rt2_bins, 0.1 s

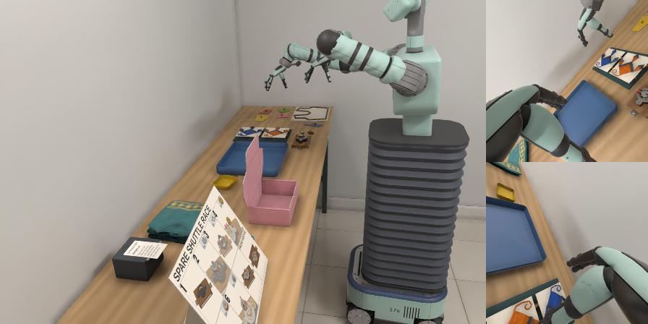R 644 -240 296, 0 0 -100, 85 53 0, 81, tips 13 -10 103, 18 89 104, 3 90 105. L 403 -52 380, 0 0 -100, -100 0 0, 81, tips 13 10 103, 18 -89 104, 3 -89 105. Base. Camera 130 1829 821, 30 -86 -40, -95 -30 -6

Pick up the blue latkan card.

0 128 128 128 128 128 128 0 128 128 128 128 128 128 128 128 128 128 128 128 128 128 128 0 128 128 128 128 128 128 128 128 128 135 105 134
